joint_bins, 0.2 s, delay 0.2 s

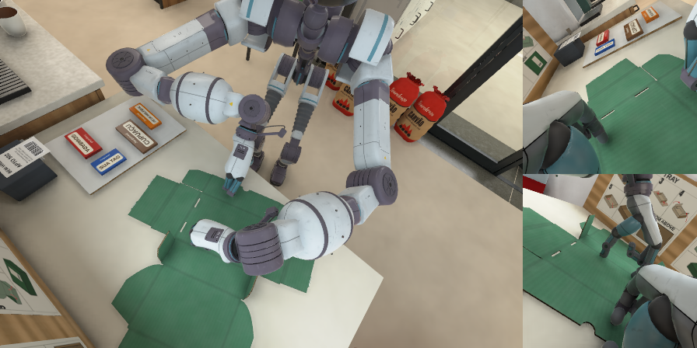R joints 106 41 -77 134 30 -99 83, 648 -43 3, 18 -1 -98, 98 -2 18, 12, tips 24 35 133, 26 82 135, 8 54 93. L joints 107 20 -56 72 89 -84 -46, 852 -28 23, 1 2 -100, 2 100 2, 54, tips 21 -7 153, 21 -108 154, 9 -54 93. Torso joints 269. Base. Camera 1017 52 740, -52 -4 -85, -33 93 16

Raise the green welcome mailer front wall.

128 128 128 128 128 129 128 26 128 128 128 128 128 128 128 128 128 128 128 128 127 128 128 127 115 128 128 128 128 127 128 128 128 128 128 128 128 128
